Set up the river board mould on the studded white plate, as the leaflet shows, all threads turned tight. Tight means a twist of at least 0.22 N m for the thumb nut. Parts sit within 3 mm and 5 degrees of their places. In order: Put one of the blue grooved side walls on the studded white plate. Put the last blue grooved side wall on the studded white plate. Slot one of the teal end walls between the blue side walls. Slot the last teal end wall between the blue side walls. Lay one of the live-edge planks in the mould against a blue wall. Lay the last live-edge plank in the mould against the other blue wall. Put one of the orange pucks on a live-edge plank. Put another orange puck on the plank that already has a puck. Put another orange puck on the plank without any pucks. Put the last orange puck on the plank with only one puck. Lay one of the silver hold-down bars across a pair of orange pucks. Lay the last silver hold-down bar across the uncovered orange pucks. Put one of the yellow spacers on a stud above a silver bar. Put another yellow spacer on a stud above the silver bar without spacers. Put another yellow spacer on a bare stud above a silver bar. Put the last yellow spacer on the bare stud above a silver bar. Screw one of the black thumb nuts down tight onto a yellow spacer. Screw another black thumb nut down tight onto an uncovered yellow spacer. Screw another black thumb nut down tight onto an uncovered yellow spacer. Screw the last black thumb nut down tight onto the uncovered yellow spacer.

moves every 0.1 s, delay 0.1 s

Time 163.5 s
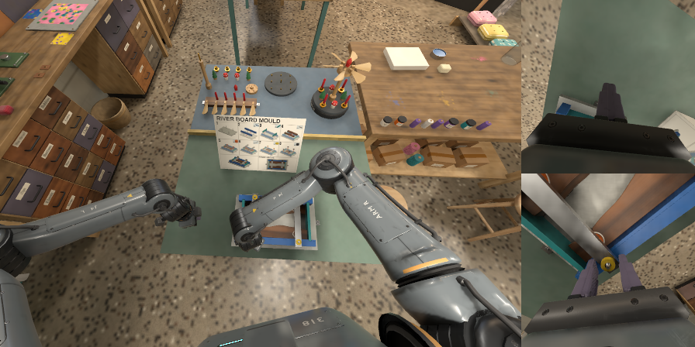C567 R492705261500600500584500446038e546602298 L433694283500600500479500598000e381585249 E488567

R507488508500492500500
R510489511500485500500
R513490515500482500500
R514491516500482500500e511481508
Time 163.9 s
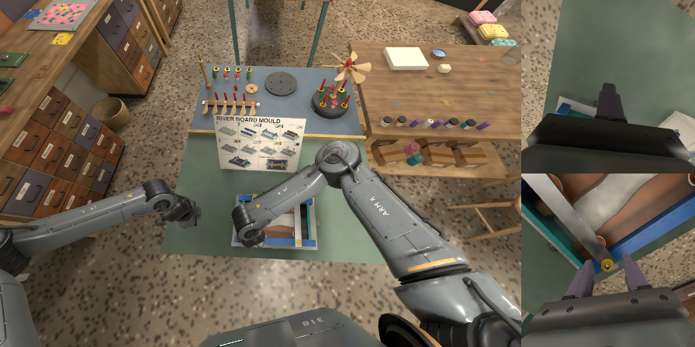C567 R495700264500600500590500457050e550598301 L433694283500600500479500598000e381585249 E488567

R511495512500486500500
R507499507500491500500
R503501503
R501501501500499499500
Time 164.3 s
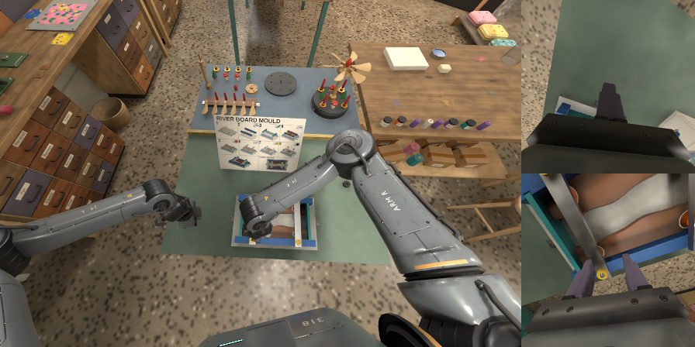C567 R500698270500600500597500477050e554592303 L433694283500600500479500598000e381585248 E488567

hold
R500500500500500500500
R500500500 B500499501
B497493510
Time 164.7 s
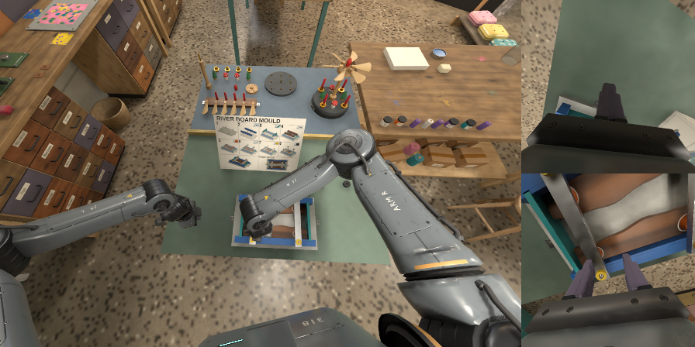C567 R500698270500600500598500478050e554592303 L433694283500600500479500598000e381585249 E488567

B492482526
B488469542
B485459555
B483454562
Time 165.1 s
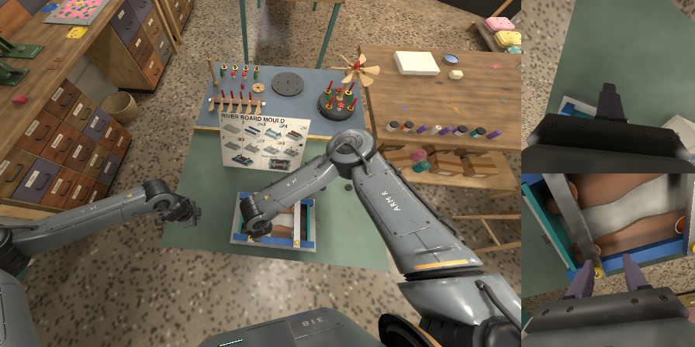C567 R500698270500600500598500478050e554592303 L433694283500600500479500598000e381585249 E488567

B483455562
B485460555
B488468544
B492480528
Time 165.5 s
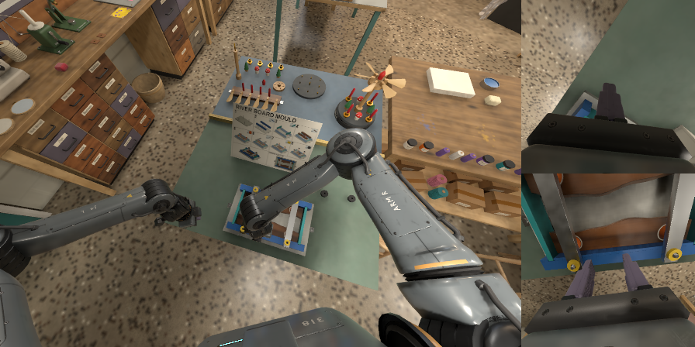C567 R500698270500600500597500478050e554592304 L433694282500600500479500598000e382585246 E488567

B497493511
hold
hold
hold
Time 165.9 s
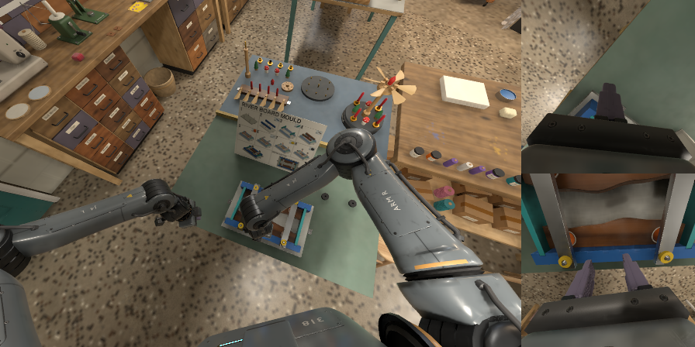C567 R500698270500600500597500478050e554592303 L433694283500600500479500598000e381585249 E488567

hold
hold
R500499500 L499500500
R503496501500499500500 L494500501500498500500
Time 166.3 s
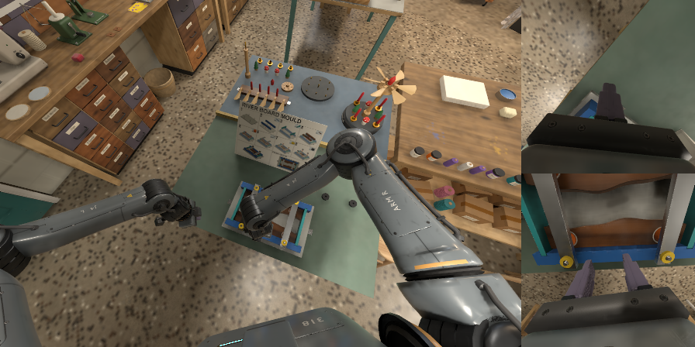C567 R500698270500600500597500478050e554592303 L433694283500600500479500598000e381585249 E488567

R507493504500498500500 L487500503500495500500
R516496509500493500500 L478500506500492500500
R526501514500487500500 L471500507500490500500
R535504518500484500500 L476500506500491500500
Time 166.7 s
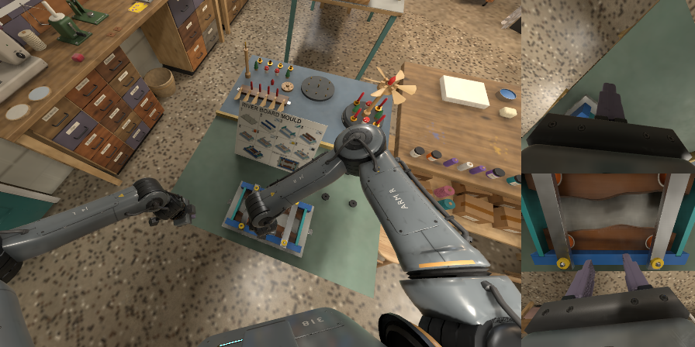C567 R505696273500600500599500486050e558589305 L425694284500600500470500596000e378584246 E488567

R539505520500482500500 L484500504500494500500
R541505521500481500500e543492500 L493500502
R540505521500482500500e549498496
R540505521500482500500e552503491
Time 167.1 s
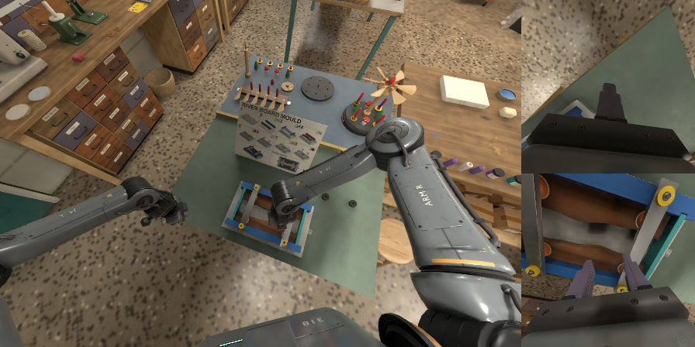C567 R522698281500600500599500513050e575585306 L419694286500600500463500593000e376584242 E488567

R541505521500481500500e549501488
R541505521500481500500e547501485
R540505521500481500500e544499484
R540505520500481500500e541499482
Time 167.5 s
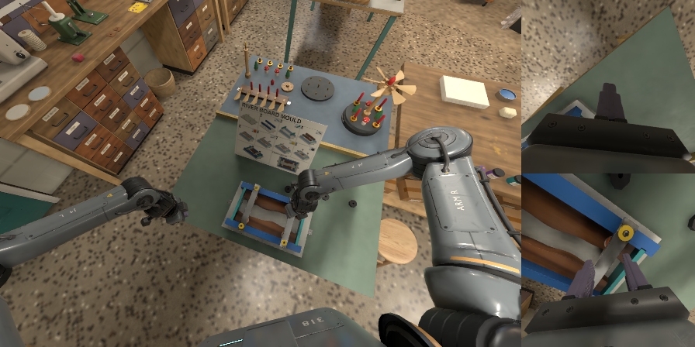C567 R540701291500600500591500540050e597586301 L419694286500600500464500593000e376584242 E488567

R541505521500481500500e536497482
R540505521500482500500e533498481
R540505521500482500500e530498481
R541505521500481500500e523496484
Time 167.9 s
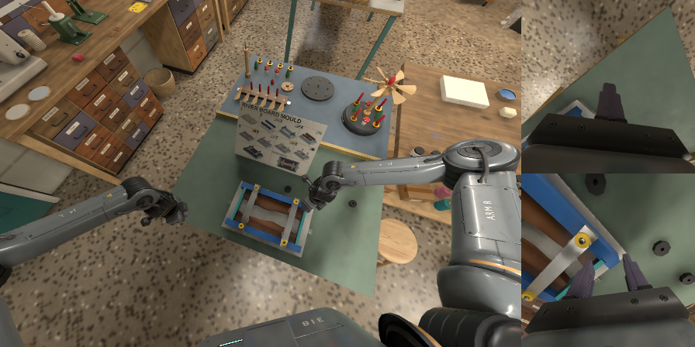C567 R558703300500600500577500564050e613585293 L419694286500600500464500593000e376584242 E488567

R540505521500481500500e522496484
R539504521500481500500e520501483
R538505519500482500500e515499487
R530506515501485500500
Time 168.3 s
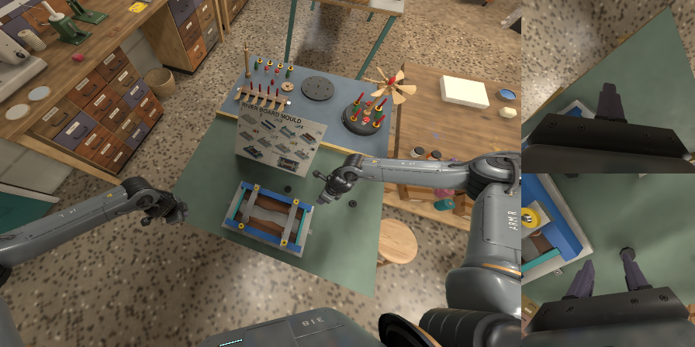C567 R576705309500600499555501583050e623584285 L419694286500600500464500593000e376584242 E488567

R521507512501489500500e505501495
R512511507500494500500e502509496
R506514503e498511499
R502510501e498507500
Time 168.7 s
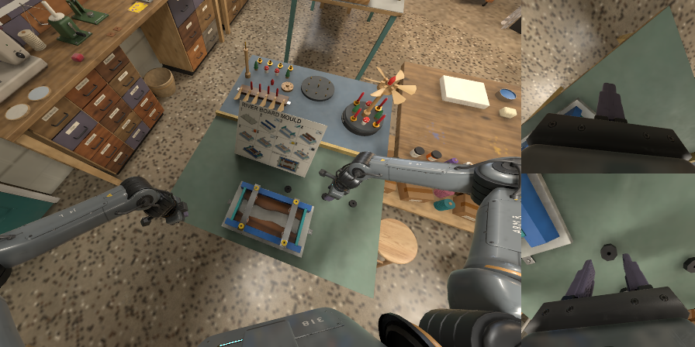C567 R585709314500600500543500590050e626585282 L419694286500600500464500593000e376584242 E488567

hold
hold
hold
R500506499
R500512499
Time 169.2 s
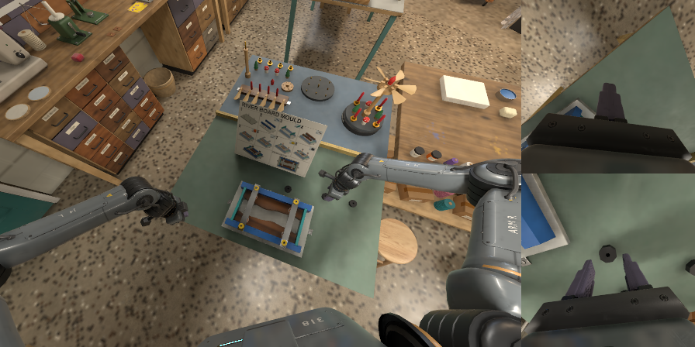C567 R585711314500600500543500590050e625587282 L419694286500600500464500593000e376584242 E488567

R500519499
R499522500
R500520500
R500514500
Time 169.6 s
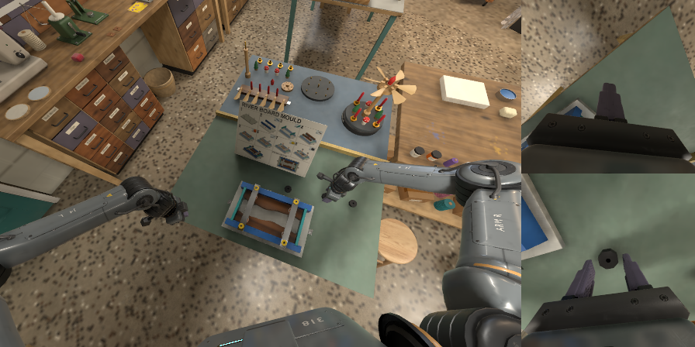C567 R585718314500600500543500590050e622591284 L419694286500600500464500593000e376584242 E488567

R500507500
hold
R500500500
R500500500500499499460
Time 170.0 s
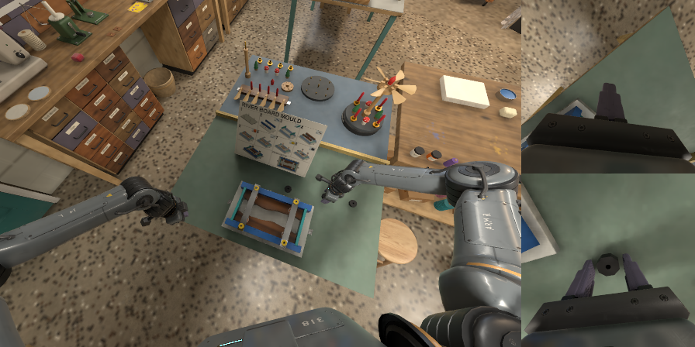C567 R585722314500600500543500590050e621594284 L419694286500600500464500593000e376584242 E488567

R500500500500499499460
R500500500500500500460
hold
hold
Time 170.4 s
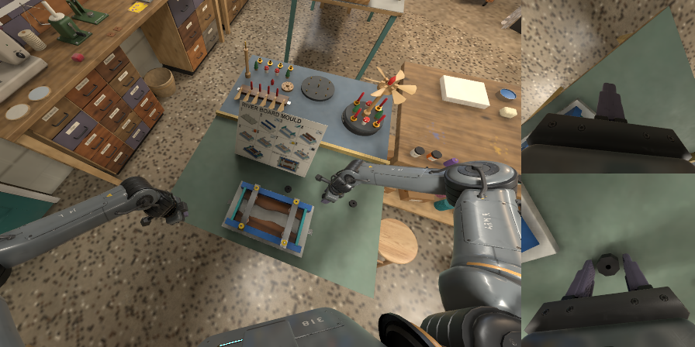C567 R585722314500600500543500590044e620594285 L419694286500600500464500593000e376584242 E488567

R500500500500500500463
hold
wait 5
R499493500
R499483499
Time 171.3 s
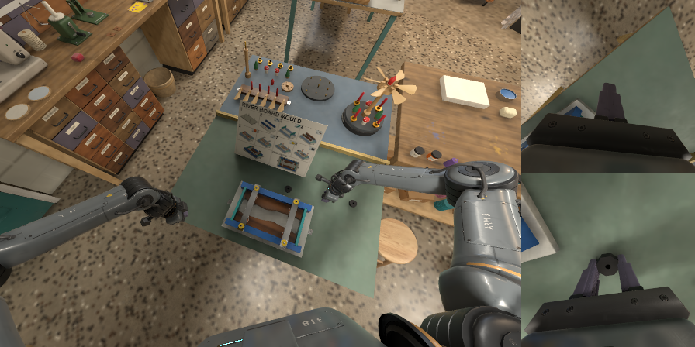C567 R585722314500600500543500590034e620594285 L419694286500600500464500593000e376584242 E488567

R495471496
R491465492500499500500
R487471488500495500500
R484482486500491500500
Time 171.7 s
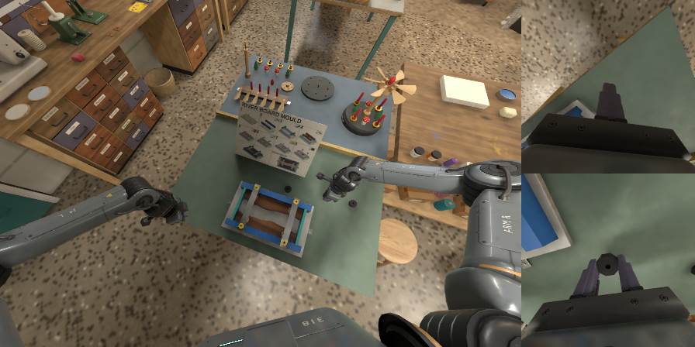C567 R583711312500600500542500591034e625588282 L419694286500600500464500593000e376584242 E488567

R481489484500486500500
R478492481500483500500e494497506
R474494477499482500500e491498509
R471495474499481500500e489501510
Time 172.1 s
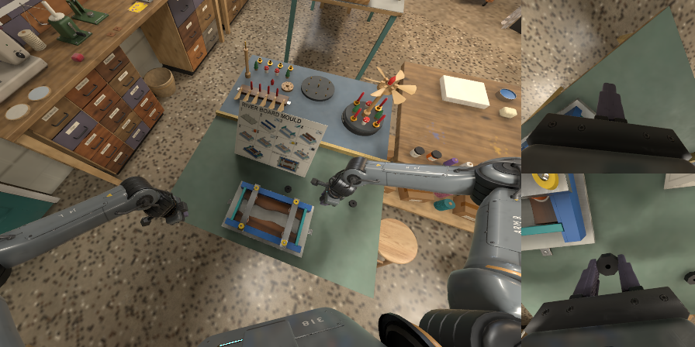C567 R576705306500600501527499596034e625585283 L419694286500600500464500593000e376584242 E488567

R469495472500481500500e487503511
R469495472500482500500e483504513
R468495474500482500500
R467495477499482500500
